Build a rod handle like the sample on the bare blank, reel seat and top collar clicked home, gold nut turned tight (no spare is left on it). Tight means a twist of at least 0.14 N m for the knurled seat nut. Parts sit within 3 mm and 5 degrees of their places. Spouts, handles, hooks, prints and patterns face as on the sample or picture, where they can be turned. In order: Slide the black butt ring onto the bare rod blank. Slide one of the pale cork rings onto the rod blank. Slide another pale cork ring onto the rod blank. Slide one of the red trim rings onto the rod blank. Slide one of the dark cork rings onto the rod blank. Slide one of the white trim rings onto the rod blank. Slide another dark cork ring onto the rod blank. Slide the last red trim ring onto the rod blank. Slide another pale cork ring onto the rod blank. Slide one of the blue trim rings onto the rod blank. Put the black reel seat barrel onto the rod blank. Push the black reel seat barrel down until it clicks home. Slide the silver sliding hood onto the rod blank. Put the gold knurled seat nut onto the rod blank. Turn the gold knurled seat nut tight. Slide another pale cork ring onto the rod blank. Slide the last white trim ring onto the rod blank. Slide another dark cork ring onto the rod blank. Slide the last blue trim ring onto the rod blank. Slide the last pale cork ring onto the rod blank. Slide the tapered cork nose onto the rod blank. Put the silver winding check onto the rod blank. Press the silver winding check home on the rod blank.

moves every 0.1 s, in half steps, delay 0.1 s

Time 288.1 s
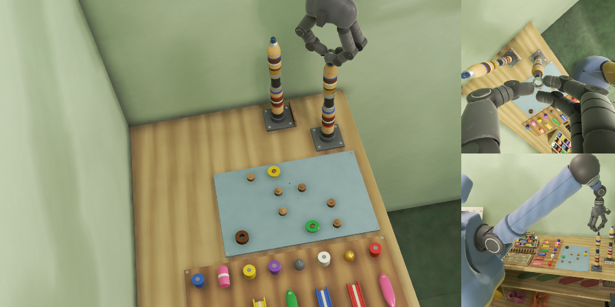C552 R529728485500600500582500443008t500482659i515517661m485507659e638616478

R503496498502500499500
hold
hold
R503502498499500498500
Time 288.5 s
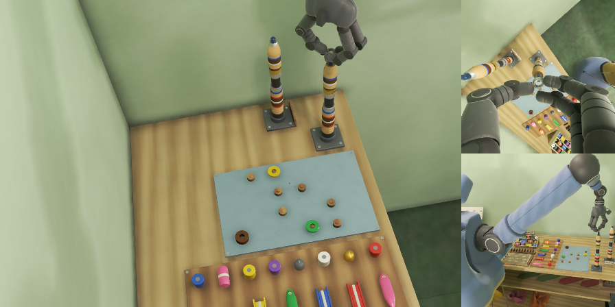C552 R529728485500600500582500443008t500482658i515517661m485507659e637616477

R503508498498500497500
R503510498496500495500
R503508498495500497500
hold
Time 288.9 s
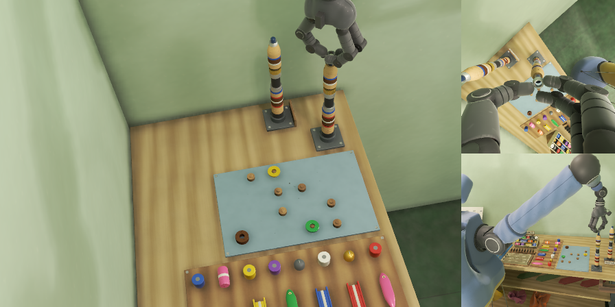C552 R529730485503600498582496443008t500482658i515517661m485507659e635616477

hold
R503496498t500503499i500493496
hold
hold
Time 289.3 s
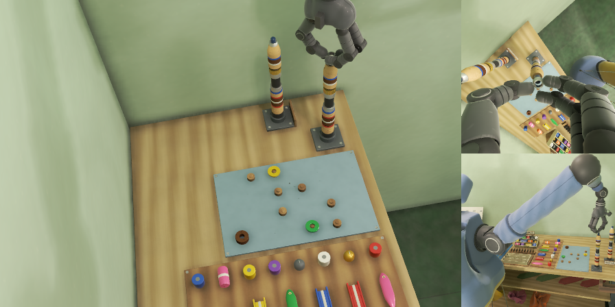C552 R530731485503600497582496443008t500482659i515517661m485507659e635617478

R502498499
R502500499
R502500499
R502502499
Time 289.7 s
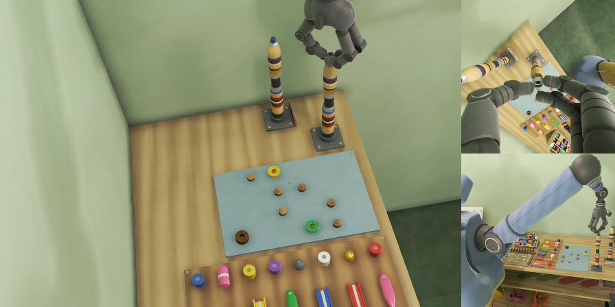C552 R529731485503600497582496443008t500481659i515517661m485507659e635617478

R502502499
R503502498
R502504499
R502506499
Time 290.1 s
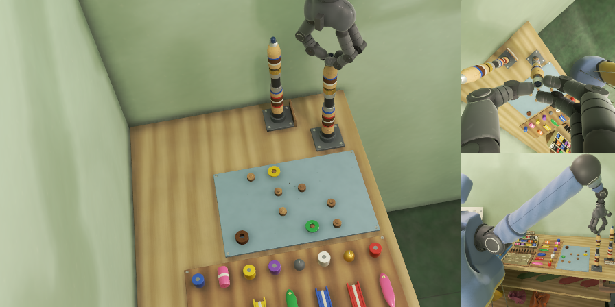C552 R530732485503600497582496443008t500481659i515517660m485507659e635618478

hold
hold
hold
R502500496
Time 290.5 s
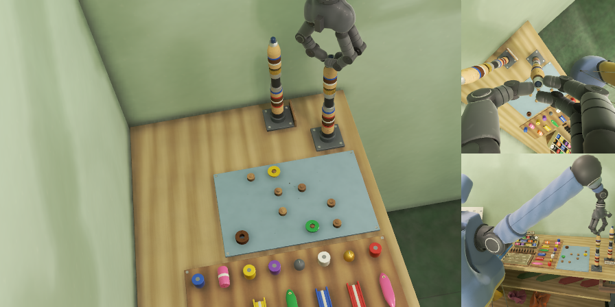C552 R529733486503600497582496443008t500482659i515517661m485507659e635618479

R502504496501500502500
R503508498
R503508498502500503500
R502508496
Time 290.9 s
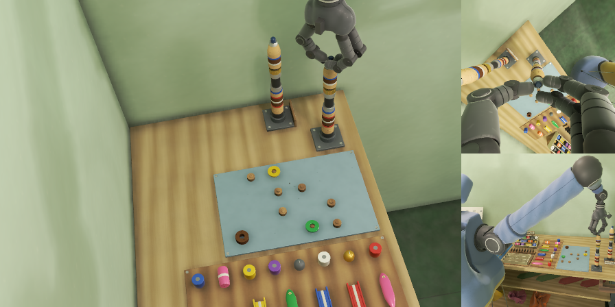C552 R530735485502600498582497443008t500481659i515517661m485507659e635619479

R502506496
R503502498501500502500t500504498i500494498
hold
hold
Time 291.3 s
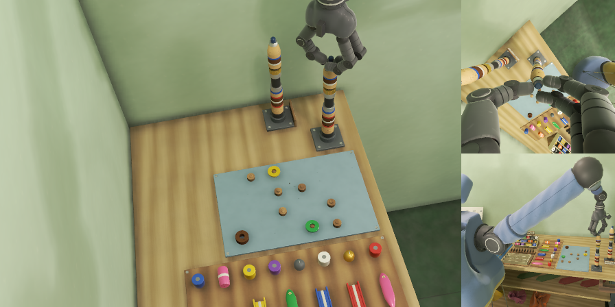C552 R530735485501600499582499443008t500481659i515517661m485507659e636620480

Rt500506497i500492496m500498499
Rt500512494i500487494m500493497
Rt500519489i500482490m500488493
Rt500521487i500480489m500488493
R503506498t500522486i500478488m500491495
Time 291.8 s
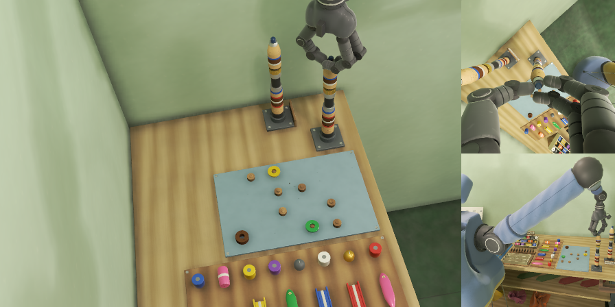C552 R529735485501600499582499443003t500483659i515518661m485499654e636620480

R503510498i500477487
R505514496
R505520496
R505524496i500477489
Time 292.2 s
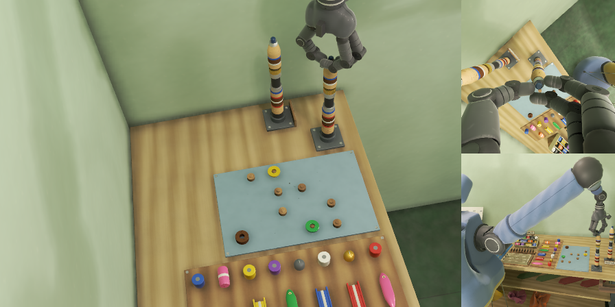C552 R529736486501600499582499443002t500483658i515519660m485496654e636620481

R505526496
hold
R505516496
hold
hold
